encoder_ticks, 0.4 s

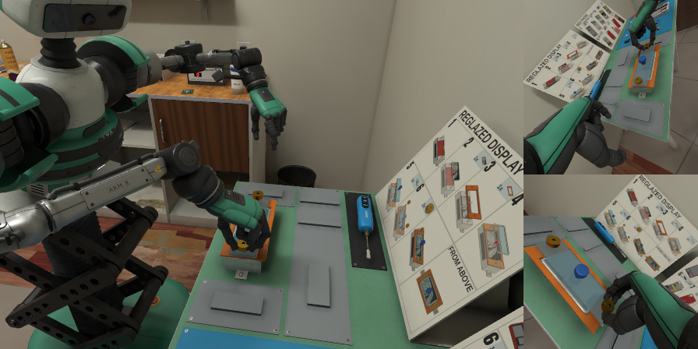R joints 103 67 -94 130 58 -62 54, 489 -159 61, 1 0 -100, 96 28 1, 17, tips 14 30 124, 24 61 125, 6 62 125, -10 43 56, -22 42 51. L joints 90 73 -69 123 89 -62 4, 482 186 121, 0 0 -100, -70 71 0, 43, tips 15 -7 125, 15 -86 126, 6 -44 74, -10 -40 66, -21 -39 60. Torso joints 168. Base. Camera 595 -656 513, -12 85 -51, 99 15 1
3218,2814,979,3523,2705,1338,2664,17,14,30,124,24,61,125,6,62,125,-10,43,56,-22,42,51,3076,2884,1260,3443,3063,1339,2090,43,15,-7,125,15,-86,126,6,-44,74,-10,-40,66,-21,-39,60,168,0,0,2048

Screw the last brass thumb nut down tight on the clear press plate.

3216,2774,983,3533,2647,1232,2834,2,17,48,118,23,55,123,6,53,120,-11,42,56,-21,41,51,3076,2884,1261,3443,3063,1339,2091,42,15,-7,125,15,-86,126,6,-44,74,-10,-40,65,-21,-39,59,168,0,0,2048
